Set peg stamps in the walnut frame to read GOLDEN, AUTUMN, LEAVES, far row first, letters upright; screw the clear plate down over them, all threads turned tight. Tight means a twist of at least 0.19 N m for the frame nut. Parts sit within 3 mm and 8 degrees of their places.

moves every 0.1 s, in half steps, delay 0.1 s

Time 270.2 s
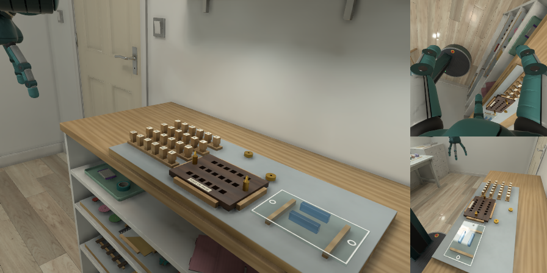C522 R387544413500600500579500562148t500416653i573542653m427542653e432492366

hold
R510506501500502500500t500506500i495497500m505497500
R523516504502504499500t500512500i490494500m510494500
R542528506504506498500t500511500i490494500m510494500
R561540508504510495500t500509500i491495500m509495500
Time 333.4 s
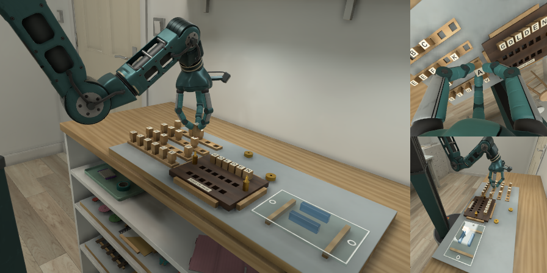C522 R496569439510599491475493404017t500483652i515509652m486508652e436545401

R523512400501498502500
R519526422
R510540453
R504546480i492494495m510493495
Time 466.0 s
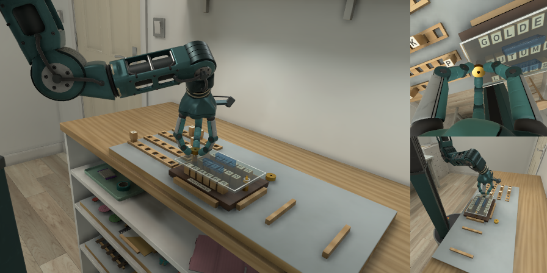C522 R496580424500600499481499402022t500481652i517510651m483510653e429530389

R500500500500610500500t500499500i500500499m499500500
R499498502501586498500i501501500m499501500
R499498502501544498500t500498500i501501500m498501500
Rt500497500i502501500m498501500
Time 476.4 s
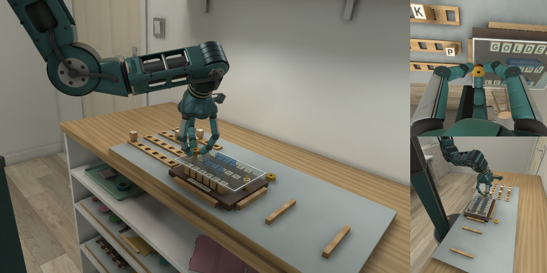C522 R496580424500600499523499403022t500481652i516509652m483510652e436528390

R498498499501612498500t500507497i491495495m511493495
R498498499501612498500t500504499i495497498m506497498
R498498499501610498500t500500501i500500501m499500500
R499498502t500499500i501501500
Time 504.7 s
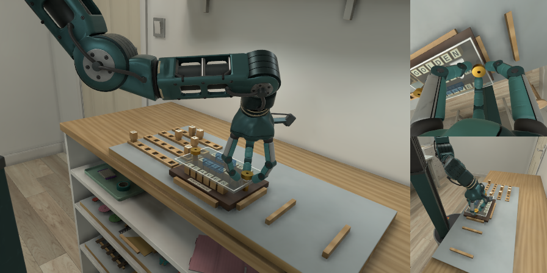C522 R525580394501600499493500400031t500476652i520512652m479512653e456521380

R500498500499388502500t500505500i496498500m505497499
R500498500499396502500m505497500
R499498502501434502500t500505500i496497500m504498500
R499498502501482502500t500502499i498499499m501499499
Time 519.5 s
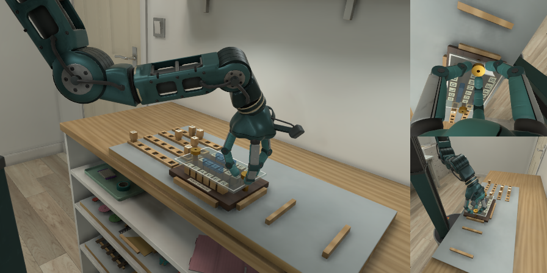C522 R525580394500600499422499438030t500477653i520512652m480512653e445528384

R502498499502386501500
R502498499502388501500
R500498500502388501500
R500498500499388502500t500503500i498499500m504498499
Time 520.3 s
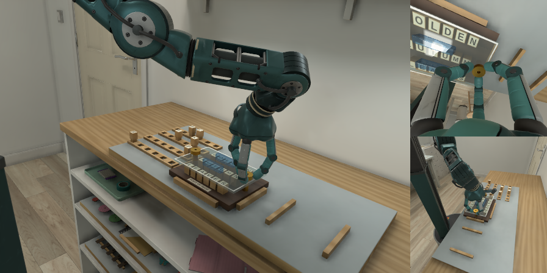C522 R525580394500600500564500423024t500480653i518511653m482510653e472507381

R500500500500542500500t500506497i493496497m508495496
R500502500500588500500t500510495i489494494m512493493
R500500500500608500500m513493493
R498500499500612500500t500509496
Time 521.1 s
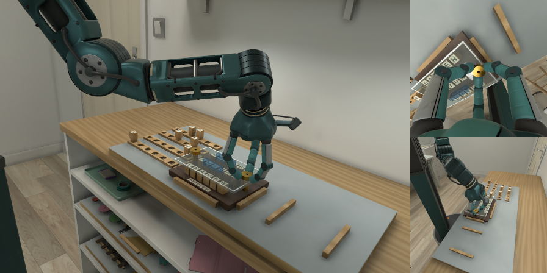C522 R525580394500600500452500413021t500481652i517510652m484509652e452524381

R498500499498612499500t500502499i497499499m503498499
R498498499498596499500t500499500i501500500m499500500
R498498499499520498500i501501500m499501500
R498500499498438499500t500499500i502501500m498501500
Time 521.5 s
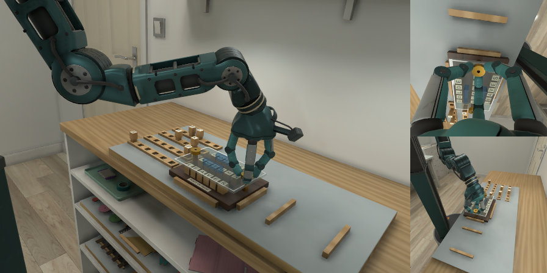C522 R525580394500600501406500465024t500479653i518510652m483510653e444529384

R501502498498398499500t500498500i502501500m497501500
R502502499500388500500t500499499
R500500500500388500500t500499499
R500498500500388500500m499501500
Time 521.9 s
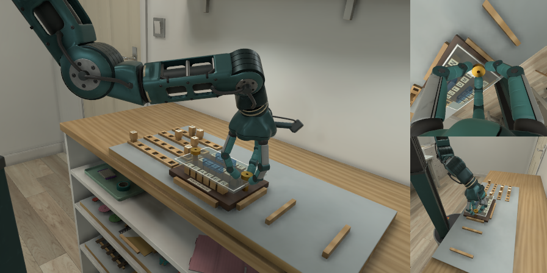C522 R525580394500600499454500411029t500477652i520512653m481511653e449526381

R500498500499388502500t500499500
R502498499499388502500t500502500i497498500m503498500
R502500501501388502500t500504500i495497500m505497500
R500500500501396502500
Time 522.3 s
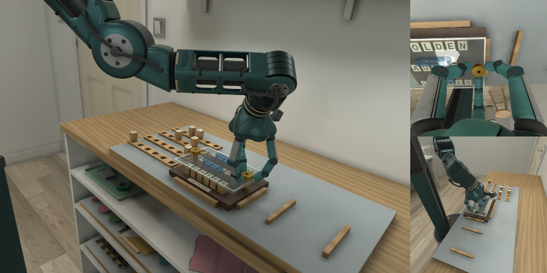C522 R525580394501600499534499406027t500478652i519511653m481511653e463515380

R499498502501434502500t500504501i498499500m505497500
R499498502500482500500t500502499i496498498m504498498
R499498502498542499500t500505497i492495495m508495495
R498500499498588499500t500507496i489494494m512493493
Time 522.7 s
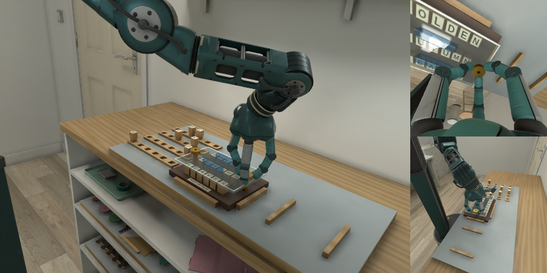C522 R525580394500600500564500423023t500480653i518510653m483510653e473505382

R498500499500610500500t500506497i491495496m510494495
R498498499502612499500t500506497i491495496m510494495
R498498499501612498500t500507497i490494495m511493494
R498498501501612498500
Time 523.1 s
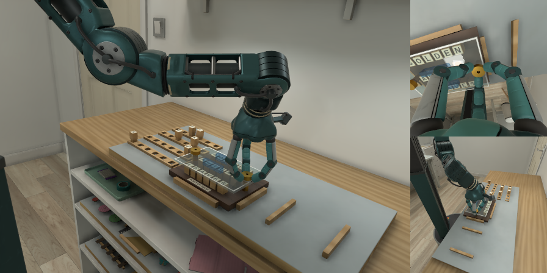C522 R525580394499600500491500400022t500480652i516510652m484509652e460518380

R498498501501614498500
R498498501501614498500t500506498i492496497m508495496
R498498501499612498500t500502499i497498499m503498499
R499498502499606498500t500499500i501500500m499500500
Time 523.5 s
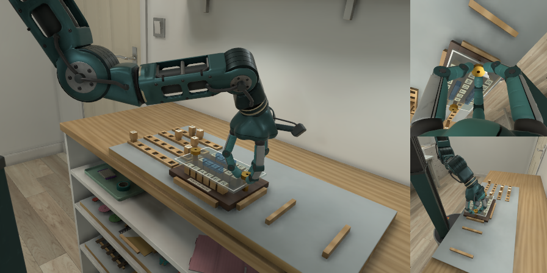C522 R525580394499600500421499439022t500480652i517510652m484509652e447527382

R500498500499566498500t500499500i501501500m499501500
R502498501499526498500t500499500i502501500m498501500
Rt500498500m498501500
hold
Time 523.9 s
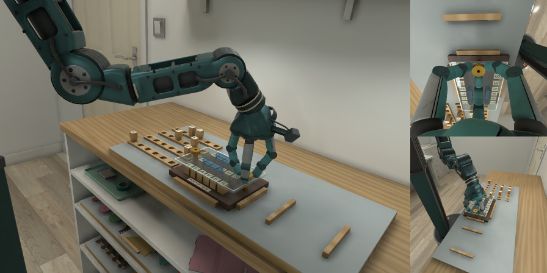C522 R525580394500600500403500475026t500478652i519511653m482510653e443529385

R498500499500492500500t500500499
R498502499500454500500t500500499i501501500m498501500
R498502499499414502500t500500501
R501500498500392500500t500499501
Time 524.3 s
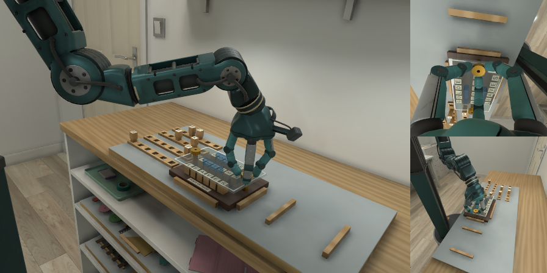C522 R525580394500600500411500454028t500477651i519511653m481511653e443529384

R502498499500388500500
R502498499500388500500
R502498499502388501500
R502498501502388501500
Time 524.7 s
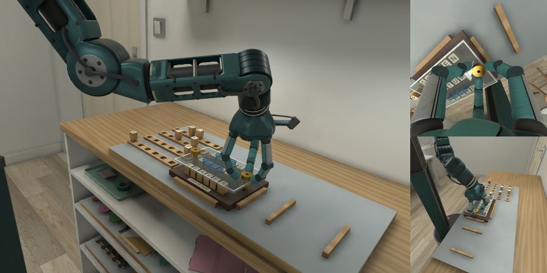C522 R525580394500600499473499404030t500477653i520512653m480512653e452524381

R502498501500388500500t500503500i497498500m503498500
R500500500499388502500t500505500i495497500m505497500
R500500500499396502500t500505500
R499498502501434502500i499500500m505497500
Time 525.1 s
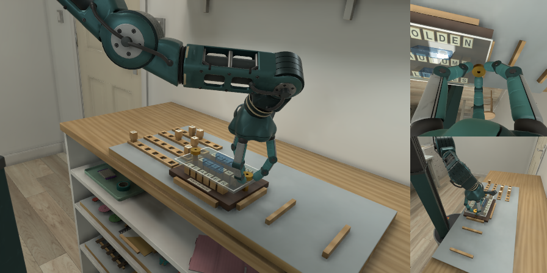C522 R525580394500600500552499414025t500479653i518510653m483510653e467511381

R498498501501482502500t500503498i496498498m503498498
R500498500500542500500t500506497i492495495m508495495
R500500500499588498500t500506497i490494495m510494495
R498500499499610498500
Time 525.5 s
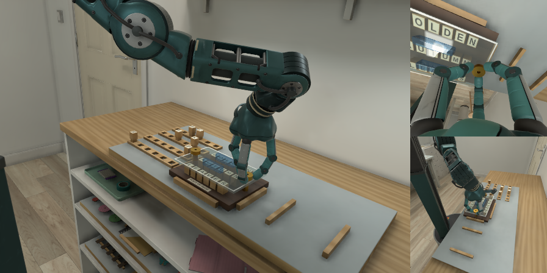C522 R525580394500600500550500413023t500480652i517510653m483510653e471507381

R498498499500612500500t500507497i490495496m510494495
R500498500502612501500t500508497i489494495m511494495
R500500500501612498500t500509496i488493494m511494494
R498500499499612498500
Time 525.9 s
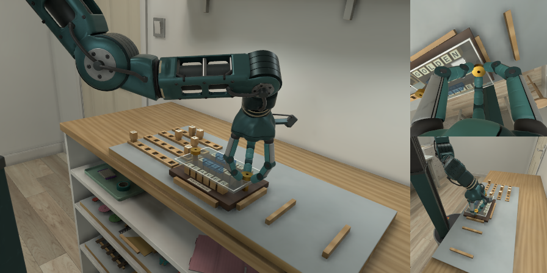C522 R525580394499600500470499405022t500481652i517510653m484509653e456521380

R498498499501612498500t500506498i491495496m509495496
R498498499501612498500t500502499i497498499m503498499
R498498499499598498500t500499500i501500500m499500500
R500500500498522499500i501501500m499501500
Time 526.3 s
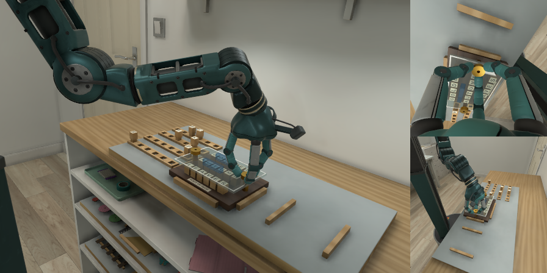C522 R525580394500600500410500456023t500480653i517510653m483510653e445528383

R500500500500438500500t500499500i502501500m498501500
R498502499500396500500t500498500i502501500m498501500
R500500500500388500500t500498500i502501500m498501500
R502500501500388500500m498501500
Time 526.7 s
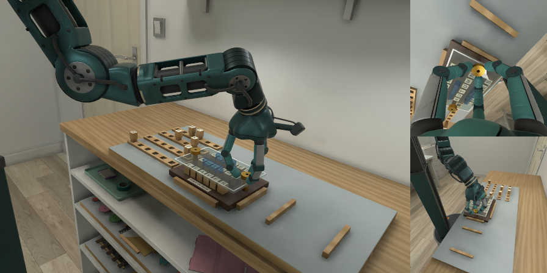C522 R525580394500600500436500423028t500477653i519511653m481511653e447527382

R502498501500386500500m498501500
R500500500499388502500
R501498498499388502500t500504500i497498500m503498500
R502498501501388502500t500506500i495497500m505497500
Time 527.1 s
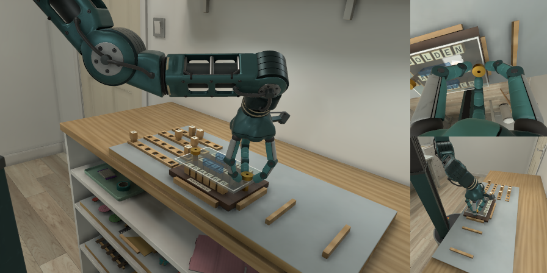C522 R525580394501600499514499401030t500476653i520512653m480512653e460519380

R502498501501396502500t500506500i495497500
R499498502502434501500t500501499m505497499
R498498501500482500500t500504498i496497498m505497498
R498500499498542499500t500507496i491495495m509495495
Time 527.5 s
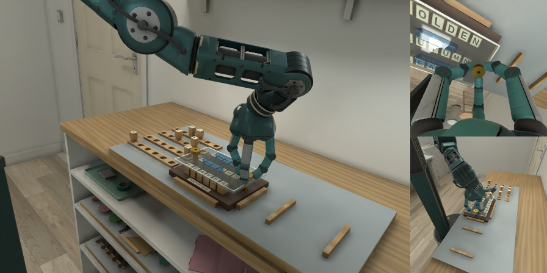C522 R525580394500600500567500426024t500480653i518510654m482510654e473505382

R500500500500588500500t500509497i489494494m511493494
R498500499500608500500t500509497m512493494
R498500499500612500500t500509496i489494494m512493494
R498500499501612498500
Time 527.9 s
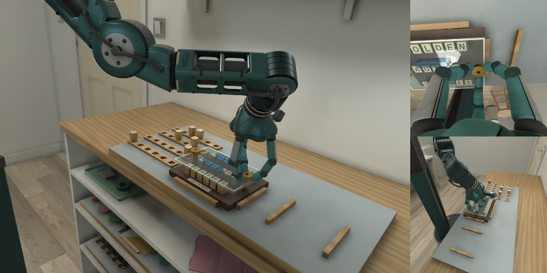C522 R525580394500600499512499401021t500481653i517510653m483510653e464515380

R498500499501614498500t500509496
R498498499501612498500
R498498499501612498500t500507497i491495496m509495495
R498500501499612498500t500502499i497498499m503498499
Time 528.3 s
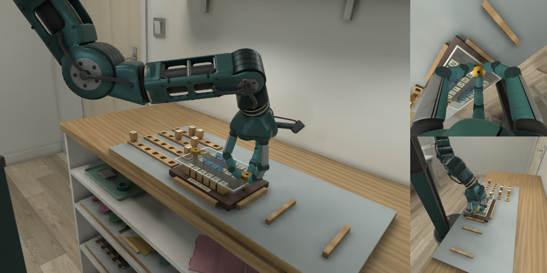C522 R525580394499600500435500424021t500481652i516509652m484509653e450526381

R498498501499606498500t500499500i501500500m499500500
R499498502499568498500t500499500i501501500m499501500
Rt500499500i501501500m498501500
Rt500498500i501501500m497502500
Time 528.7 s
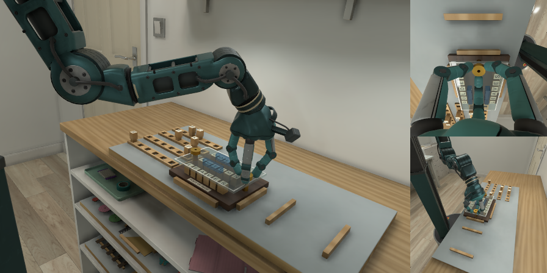C522 R525580394500600501403500475025t500479653i519511653m483510653e443529385

Rt500497500i502501499
Rt500498500
R498500499500492500500m498501500
R498500499499454502500
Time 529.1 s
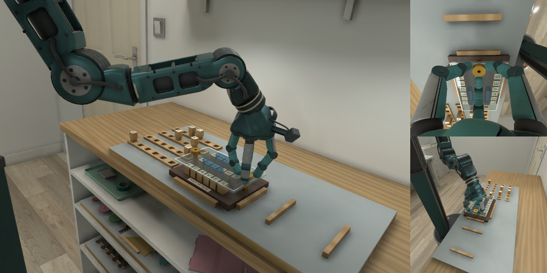C522 R525580394500600500403500474030t500477653i520512652m480512653e443529385

R499500498499414502500
R501500498500394500500
R502500499501388498500
R502498499502388501500
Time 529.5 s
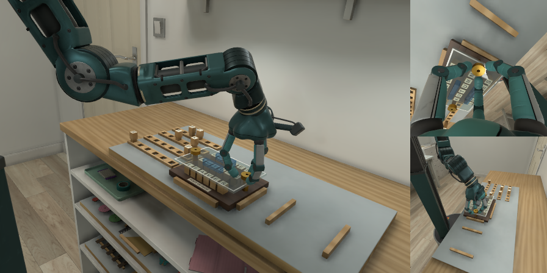C522 R525580394500600499436499423031t500477653i521512652m479512653e447527382

R502498499502388501500
R502498501500388500500
R502500501500388500500t500504499i498499500m503498499
R502498501499388502500t500506499i496498500m505497499
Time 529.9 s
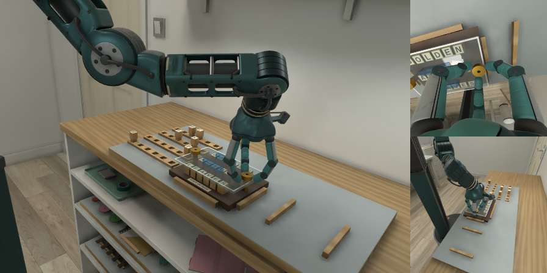C522 R525580394501600499514499401031t500477653i521512652m479512653e459519380

R500498500499396502500t500505500m505497500
R499498502501434502500t500499500i496498500m504498500
R498498499501484502500t500501500i499499500m501500500
R500500500500542500500t500504498i495497498m505497497
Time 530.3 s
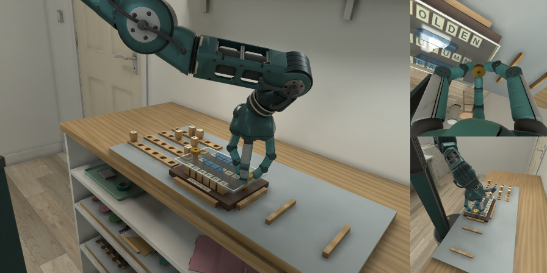C522 R525580394500600500567500426025t500480653i518510653m482510653e473505382

R500500500498588499500t500508497i491495495m509495495
R498500499500608500500t500509497i490494495m510494495
R498500499501612498500t500509496i490494495m511494495
R498500499501614498500
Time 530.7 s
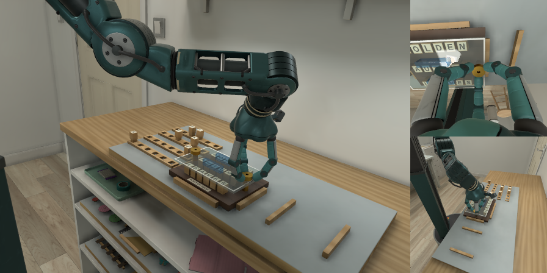C522 R525580394499600500512500401022t500481652i517510652m483510652e464515380

R498500499501612498500
R498498499501612498500
R498498499499612498500t500506497i492496496m507496496
R498500499498614499500t500502499i497498499m502499499
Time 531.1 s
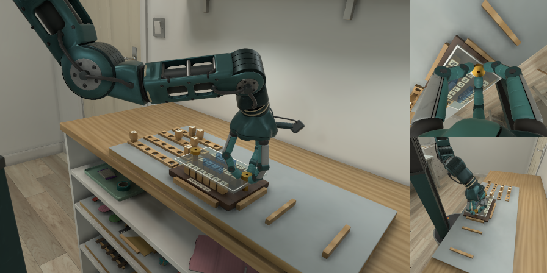C522 R525580394499600500435500424022t500481652i517510652m483510652e450526381

R498498499501598498500t500500499i501500500m499500500
R498498501499522498500t500499500i501501500m499501500
R498500499498438499500t500499500i502501500m498501500
R501500498498396499500t500499500i502501500m497501500
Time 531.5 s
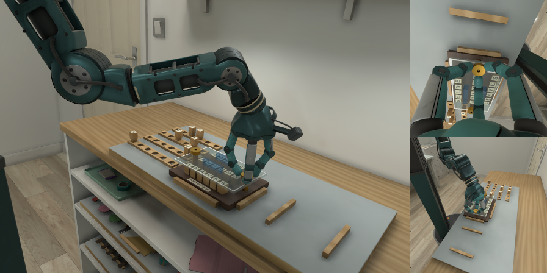C522 R525580394499600500411499454026t500478652i519511653m482510652e443529384

R502500499500388500500
R502500501502388501500
R502500501502388501500t500499500
R502498501500388500500
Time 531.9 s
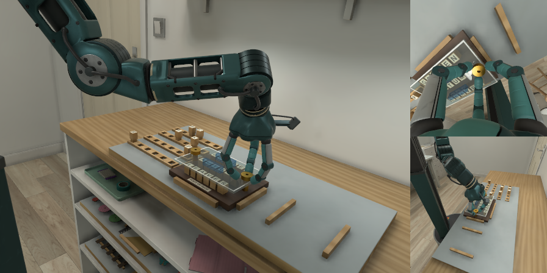C522 R525580394500600500473500404029t500478652i520512653m480512652e453524381

R501498498500388500500t500503500i497498500m502499500
R500498500500388500500t500505500i495497500m504498500
R500498500499396502500t500505500
R499498502501434502500t500499500i499499499m504498500
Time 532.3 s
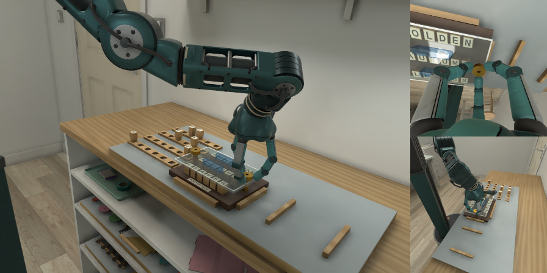C522 R525580394501600500552499414025t500480653i518511653m482510652e467512381

R499498502501482502500t500499500i500500499m504498500
R500500500500542500500t500504498i495497497m504498498
R500500500498588499500t500508497i490494496m508496496
R498500499500610500500t500511496i487492495m512493494
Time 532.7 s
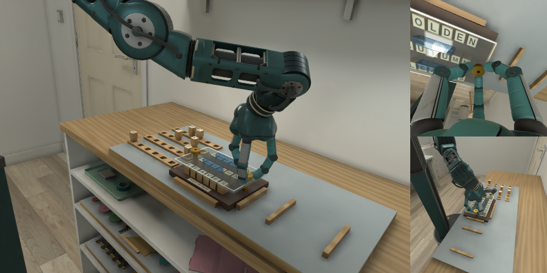C522 R525580394500600500550500413023t500480652i517510652m483510653e471507381

R498500499501612498500i488493495
R498500499501612498500
R498500501501614498500
R498500501501614498500m510494494
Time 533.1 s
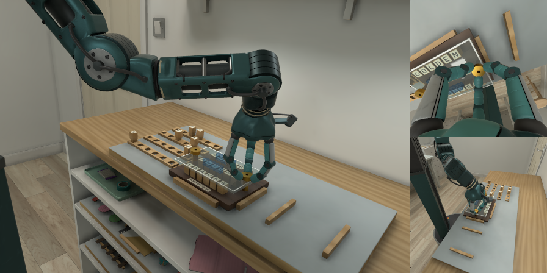C522 R525580394500600500471499404021t500481652i516509653m484509653e456521380

R498500499501612498500t500507497i491495496m508495496
R498500501500612500500t500502499i497498499m503498499
R498500501499606498500t500499500i501500500m499500500
R499500502499568498500t500499500i501501500m499501500
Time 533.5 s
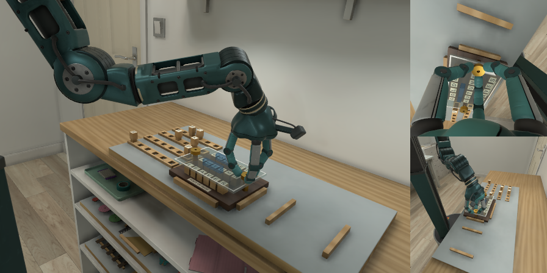C522 R525580394499600500410499456022t500480653i517510653m483510653e445528383

Rt500499500i501501500m498501500
Rt500498500i501501500m498501500
Rt500497499i502501499m497502500
hold
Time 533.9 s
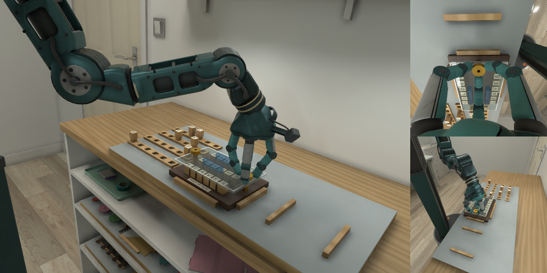C522 R525580394500600500403500475027t500478653i519511653m481511653e443529385

R498500499500494500500t500499500
R498500499500460500500
R499500498500424500500
R501500498500406500500
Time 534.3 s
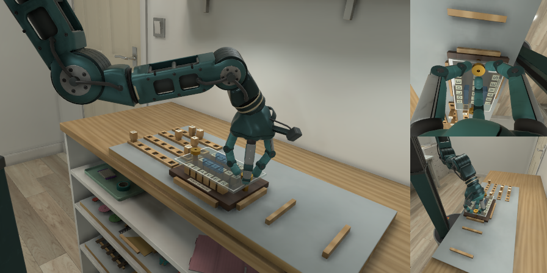C522 R525580394500600500410500456031t500476653i521512652m479512653e443529385

R502500499500404500500
R502500501500402500500
R502498501500402500500
R502498501502402501500
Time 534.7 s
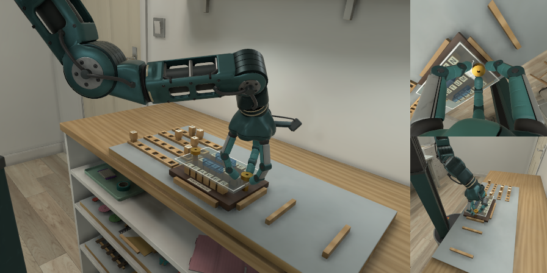C522 R525580394500600499461499408031t500476653i521512652m479512653e451525381

R502498499502402501500t500503500i498499500m503498500
R502500499500402500500t500506500i496498500m505497500
R500500500500410500500
R499498502499444502500t500506500i496498500m505497500
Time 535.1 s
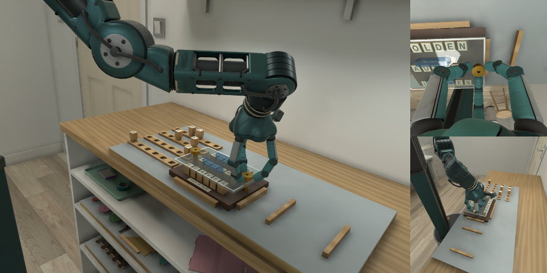C522 R525580394501600500531500405025t500480653i519511653m482510653e463515380

R500498500499486502500t500503499i497498499m503498499
R500498500500536500500t500505497i493496497m508496496
R501500498500576500500t500508495i489494494m512493493
R500500500500594500500t500509495i489494494
